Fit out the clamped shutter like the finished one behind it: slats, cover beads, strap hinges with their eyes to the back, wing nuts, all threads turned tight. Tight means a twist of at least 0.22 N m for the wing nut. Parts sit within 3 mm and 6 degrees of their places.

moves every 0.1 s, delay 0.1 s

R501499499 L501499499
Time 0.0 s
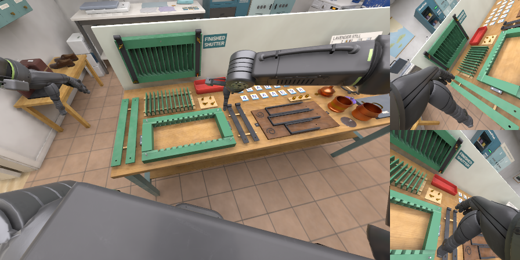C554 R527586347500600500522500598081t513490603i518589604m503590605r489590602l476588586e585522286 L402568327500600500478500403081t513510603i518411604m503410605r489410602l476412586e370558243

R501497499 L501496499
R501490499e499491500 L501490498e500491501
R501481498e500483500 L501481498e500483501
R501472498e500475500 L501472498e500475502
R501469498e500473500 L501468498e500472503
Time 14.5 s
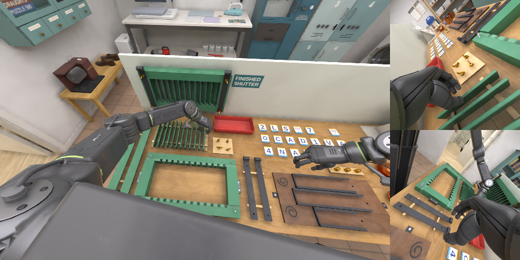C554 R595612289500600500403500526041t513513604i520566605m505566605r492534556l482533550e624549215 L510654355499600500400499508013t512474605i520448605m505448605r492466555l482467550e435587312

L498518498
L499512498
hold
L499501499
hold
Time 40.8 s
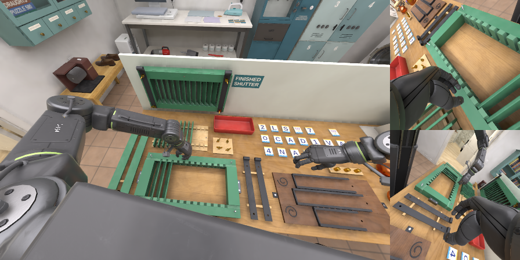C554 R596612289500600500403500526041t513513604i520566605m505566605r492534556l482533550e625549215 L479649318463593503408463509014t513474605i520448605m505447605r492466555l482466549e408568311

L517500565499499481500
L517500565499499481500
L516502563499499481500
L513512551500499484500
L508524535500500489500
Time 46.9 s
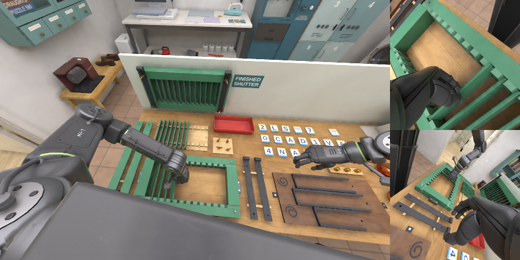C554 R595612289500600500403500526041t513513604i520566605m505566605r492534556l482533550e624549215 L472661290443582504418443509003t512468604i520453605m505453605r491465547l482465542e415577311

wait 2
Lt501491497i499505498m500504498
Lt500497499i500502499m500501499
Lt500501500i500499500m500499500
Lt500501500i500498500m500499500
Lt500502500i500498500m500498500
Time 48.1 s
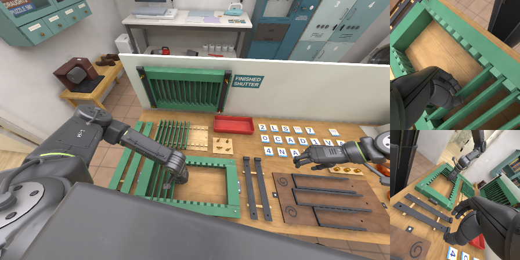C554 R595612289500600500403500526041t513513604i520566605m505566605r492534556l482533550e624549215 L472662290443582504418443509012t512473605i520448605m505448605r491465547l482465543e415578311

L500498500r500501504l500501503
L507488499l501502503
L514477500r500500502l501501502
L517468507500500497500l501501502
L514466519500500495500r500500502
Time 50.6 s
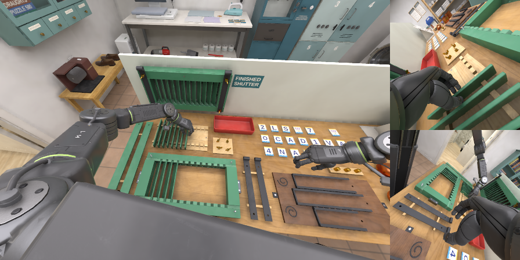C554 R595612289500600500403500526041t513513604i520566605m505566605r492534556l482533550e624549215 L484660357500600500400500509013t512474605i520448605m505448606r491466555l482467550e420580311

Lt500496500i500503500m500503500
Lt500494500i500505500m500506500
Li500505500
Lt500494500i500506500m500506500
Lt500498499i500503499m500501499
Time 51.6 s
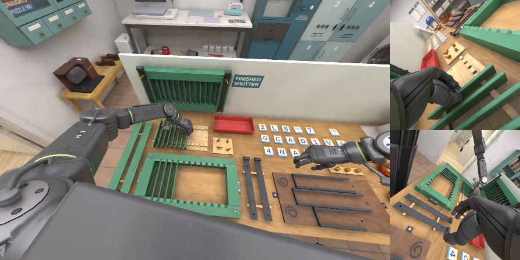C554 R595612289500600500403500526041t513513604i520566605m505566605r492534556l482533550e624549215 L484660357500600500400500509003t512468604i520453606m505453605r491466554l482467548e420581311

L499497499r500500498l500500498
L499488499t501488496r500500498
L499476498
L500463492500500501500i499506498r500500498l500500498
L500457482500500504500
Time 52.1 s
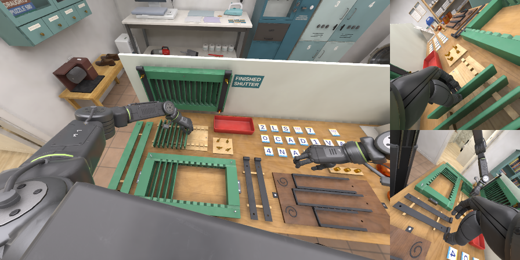C554 R595612289500600500403500526041t513513604i520566605m505566605r492534556l482533550e624549215 L484656356500600500400500509003t512468604i520453605m505453605r492466551l482467546e418579312

L501467465500500508500e479468502
L502482450500500511500r500499498l500499498e484470502
L504494440500500513500
L504498437500500514500
L504500436500500515500
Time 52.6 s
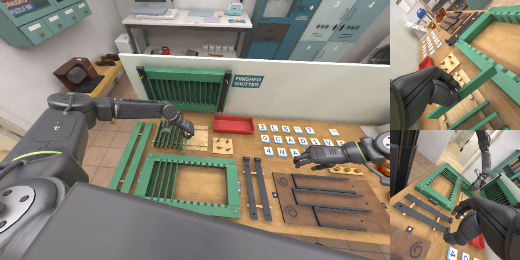C554 R595612289500600500403500526041t513513604i520566605m505566605r492534556l482533550e625549215 L485645339486599501401486509003t512468604i520453605m505453605r492465548l482466543e410566312

L504500436500500515500r500499499l500499500
L504500436500500515500
L504500436500499515500
L504500436500499515500e525506510
L504501437500499515500
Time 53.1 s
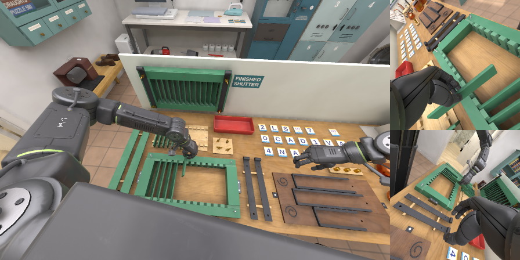C554 R595612289500600500403500526041t513513604i520566605m505566605r492534556l482533550e625549215 L486645311464593502407464508003t512468604i520453605m505453605r492464547l481465543e412564314

L504503439500500514500
L502507444500500513500
L497515462500500509500
L492521481
L491518494
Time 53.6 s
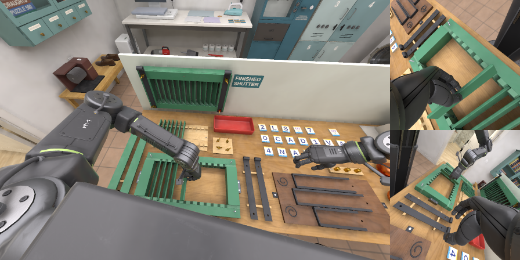C554 R595612289500600500403500526041t513513604i520566605m505566605r492534556l482533550e624549215 L486648289447585502416447508003t512468604i520453605m505453605r492464547l481465543e425570318

hold
hold
hold
hold
L499502500502499504500
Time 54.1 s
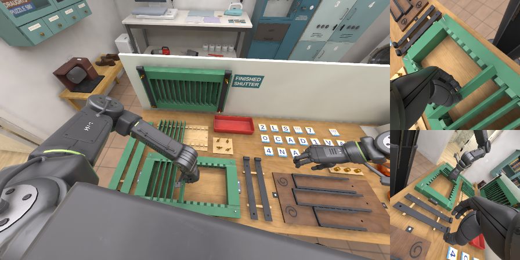C554 R595612289500600500403500526041t513513604i520566605m505566605r492534556l482533550e624549215 L485652288447584502416447508003t512468604i520453605m505453605r492464547l481465543e425573317

L497504501503499507500
L497505501503499507500
L498505501
L499504501
L500503501501501500500
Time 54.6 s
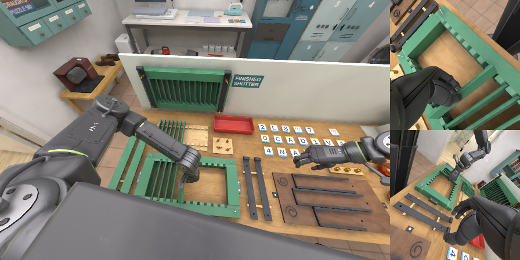C554 R595612289500600500403500526041t513513604i520566605m505566605r492534556l482533550e624549215 L484654289441580504420440505003t512468604i520453605m505453605r492464547l481465543e428574317

L501503500
L501504499502501499500
L498506498
L495507498
L490510499
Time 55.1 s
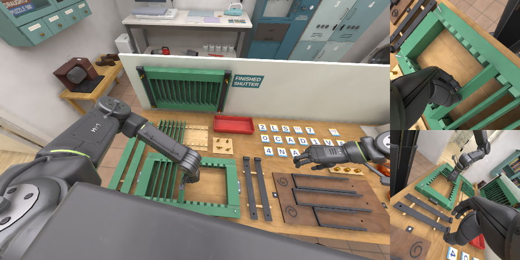C554 R595612289500600500403500526041t513513604i520566605m505566605r492534556l482533550e624549215 L484656289441581506420441505003t512468604i520453605m506453605r492464547l481465543e429575317

L487512500
L487514501500501500500
L488513501t502487496
L493509500
L496504499
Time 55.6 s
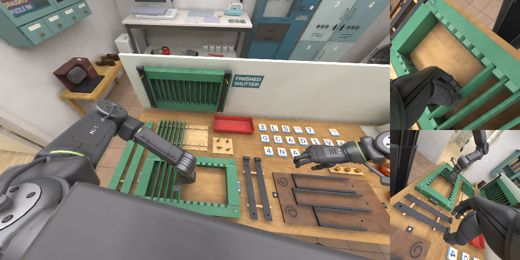C554 R595612289500600500403500526041t513513604i520566605m505566605r492534556l482533550e625549215 L480661290441581506420441506003t512468605i520453605m505453605r492464547l481465543e426577315

Le502498501
hold
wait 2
Lt502490496i499504498m499504498
Lt501497499i500501500m500501500
Lt500501500i500499500m500499500
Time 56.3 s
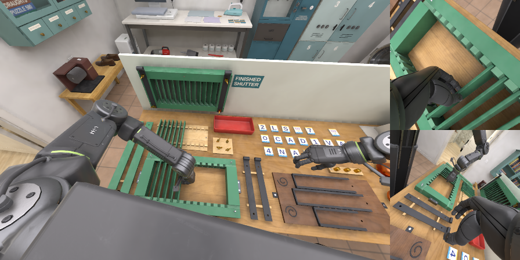C554 R595612289500600500403500526041t513513604i520566605m505566605r492534556l482533550e624549215 L479662289441580506420441505003t513469605i520453605m505453605r492464547l481465543e426577315

Lt500501500i500499500
Lt500502500i500498500m500498500
Lt500502500i500497500m500497500
Lt500504500i500496500m500496500
Lr500500501l500500501
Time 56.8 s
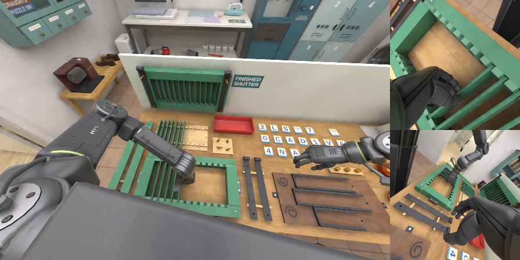C554 R595612289500600500403500526041t513513604i520566605m505566605r492534556l482533550e624549215 L479662289441581506420441505009t512472605i520450605m505450605r492464547l481465543e426577315

Ll501502502
Lt500500499r500502505l501503503
L500498500r500501504l500501503
L507488499t500499500r500501502l500501503
L514477500r500500502
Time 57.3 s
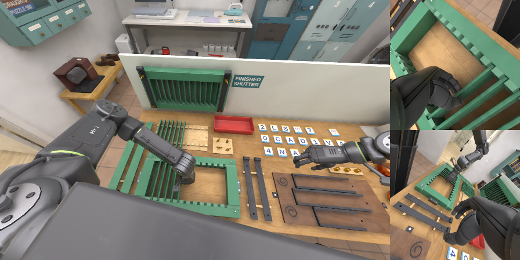C554 R595612289500600500403500526041t513513604i520566605m505566605r492534556l482533550e624549215 L479661289441581506420441505013t512474604i520448605m505448605r492465552l482467546e426577315

L515468507500500497500
L510466519499500494500l500500501
L501475538499500489500r500500502l501500501
L494487554498500485500l501500501
L490495564498500482500l501500501e461479491
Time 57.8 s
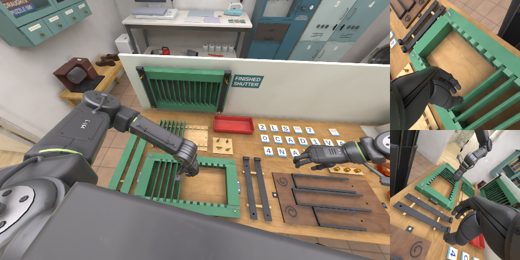C554 R595612289500600500403500526041t513513604i520566605m505566605r492534556l482533550e624549215 L484650298448585505415448506013t512473605i520448605m505448605r492466554l482467548e424570317

L489498567498500482500r500500501l500500501e466483490
L489499567499500481500l500500501e474487491
L489499568499500481500r500501501e480494491
L489499568499500481500
L489498568499501481500
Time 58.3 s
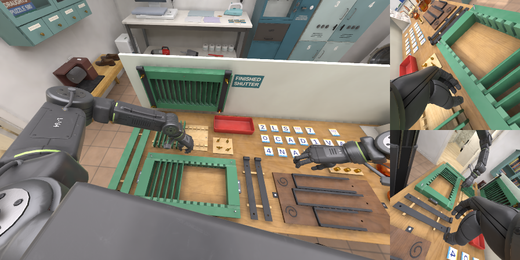C554 R595612289500600500403500526041t513513604i520566605m505566605r492534556l482533550e624549215 L481649327473596502404473508013t512473605i520448605m505448605r492466555l482468550e410563313

L489499567499501481500
L489501565499501481500
L491512551500500485500
L494524535500500489500
L497530517
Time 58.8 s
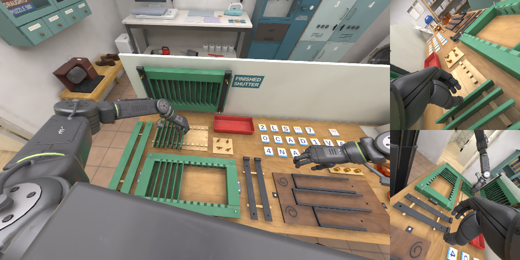C554 R596612289500600500403500526041t513513604i520566605m505566605r492534556l482533550e625549215 L478652354499600500400499508013t512473605i520448605m505448605r492467556l482468550e410571311

L500528505
L501519498
hold
hold
hold
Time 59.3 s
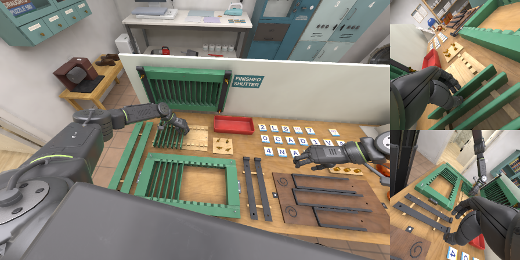C554 R595612289500600500403500526041t513513604i520566605m505566605r492534556l482533550e624549215 L477660357502600500400502509013t512473605i520448605m505448605r492467556l482468550e416580310

L499500499
hold
hold
hold
Lt500496500i499503500m500503500
Lt500494500i499506500m500505500
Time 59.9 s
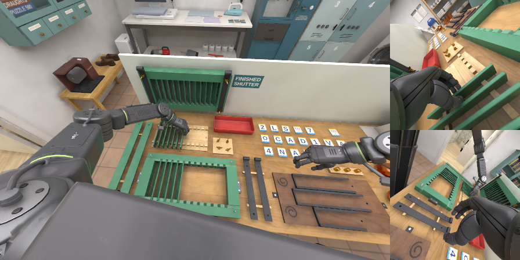C554 R595612289500600500403500526041t513513604i520566605m505566605r492534556l482533550e624549215 L477661357502600500400502509013t512473605i520448605m505448605r492467556l482468550e416580310

Lt500494500m500505500
Lt500494500i500506500m500506500
Lt500499500i500501500m500504500
Lt501494498i500503499m500502499
L499498499t501489496i499505498m499504497r500500498l500499498
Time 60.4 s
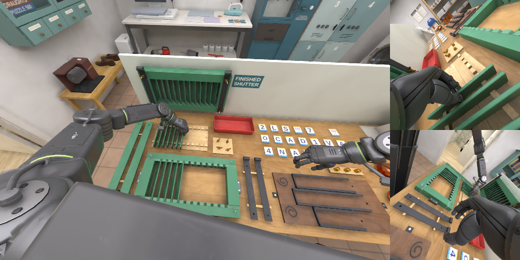C554 R595612289500600500403500526041t513513604i520566605m505566605r492534556l482533550e624549215 L478661357502600500400502509004t512469606i520453606m506453606r492467556l482468550e416580310

L499487499t502485494i499507497m499505496l501500498e496491503
L500474498r500500497e489483503
L502461491500500501500i498508497m500507497l501500498e482473503
L504457480500500504500r500500498l500500498e479468502
L509467464500500508500r500500498l500500498e482467502
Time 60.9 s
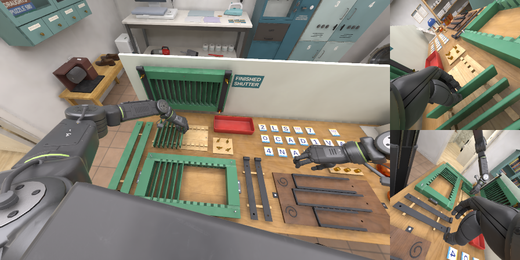C554 R595612289500600500403500526041t513513604i520566605m505566605r492534556l482533550e625549214 L478653356502600500400502508002t513468605i521453606m505452605r492467553l483467548e413575311

L513482449500500512500e490470504
L516494439500500514500r500500498l500500498e500474507
L517498436500500515500
L517500436500500515500r500500498
L516500436500500515500
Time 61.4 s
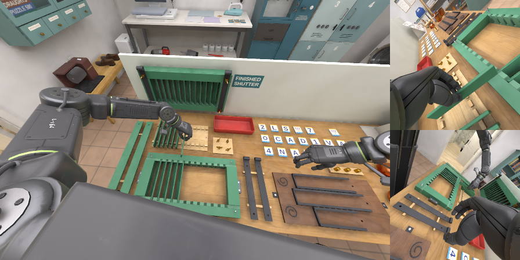C554 R595612289500600500403500526041t513513604i520566605m505566605r492534556l482533550e625549215 L483645336485599501402484508002t512468605i520453606m506453605r492467550l482467545e408562313

L516500436500500515500
L516500436500500515500r500499499l500499499
L517500436500499515500
L517501436501499515500
L516503438501499515500e551515511
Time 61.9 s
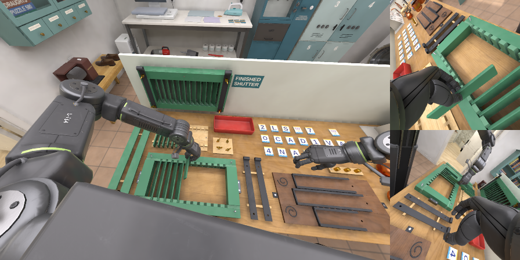C554 R595612289500600500403500526041t513513604i520566605m505566605r492534556l482533550e625549215 L489645308462593501408462508002t512468605i520453606m506453605r492466549l482466544e419561318

L514506443500500513500r499499499l500499499e553517507
L505515461500500509500
L496521480
L492518494
hold
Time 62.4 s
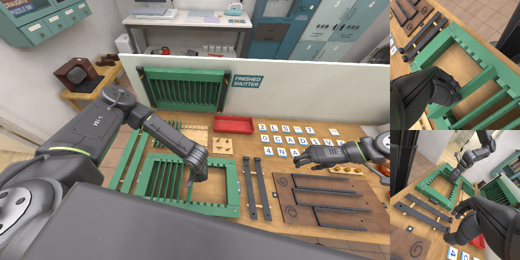C554 R595612289500600500403500526041t513513604i520566605m505566605r492534556l482533550e624549215 L493650288447585502416447507002t512468605i520453606m506453605r491465548l482465543e435569320

L497503500r500499499
L499500500500500500500
hold
L499500500
L497502500500499501500
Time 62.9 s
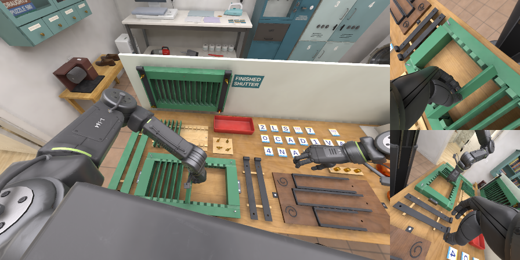C554 R595612289500600500403500526041t513513604i520566605m505566605r492534556l482533550e624549215 L492652288447585502416447508002t512468605i520453606m506453605r491464547l482465543e435570320

L496505501501497503500
L496505501
L497505500
L499503500501500500500
L500503501501501500500
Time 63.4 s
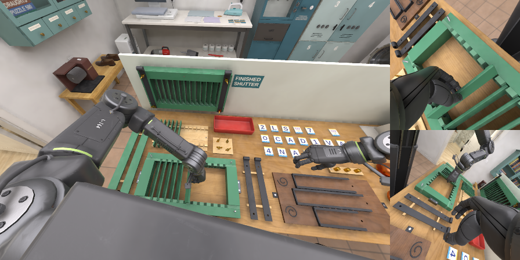C554 R595612289500600500403500526041t513513604i520566605m505566605r492534556l482533550e624549215 L491654288444583501417444505002t512468605i520453606m506453605r491464547l482465542e436571320

L501503500502501500500
L501505499
L499506498501501500500
L495507499
L490509500
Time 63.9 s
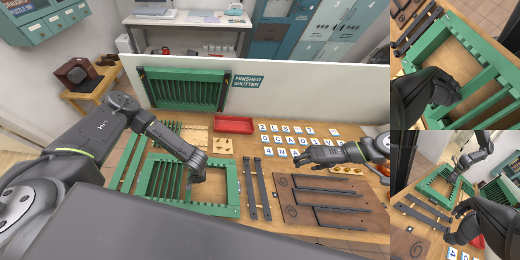C554 R595612289500600500403500526041t513513604i520566605m505566605r492534556l482533550e624549215 L492656289444583503417444505002t513468604i520453606m506453606r491464547l482465542e437572319

L487512500
L486514500
L488513500
L492509500
hold
